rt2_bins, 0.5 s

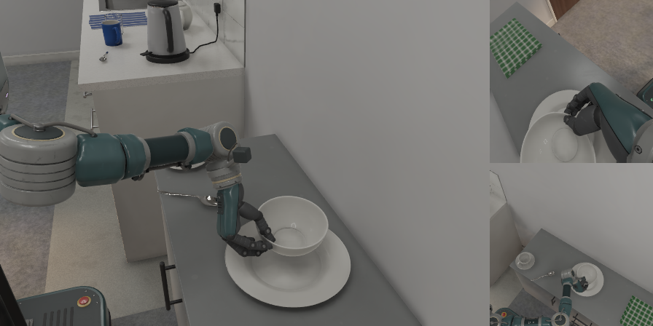R 599 -441 106, 70 -28 -65, -69 -49 -53, 0, tips 16 37 123, 21 48 123, 4 56 125, -12 50 121, -28 52 109. Camera 378 -995 680, 25 80 -54, 95 -30 1

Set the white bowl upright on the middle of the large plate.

0 125 121 120 128 127 126 255 128 127 128 128 127 127 128 127 127 128 128 128 128 128 128
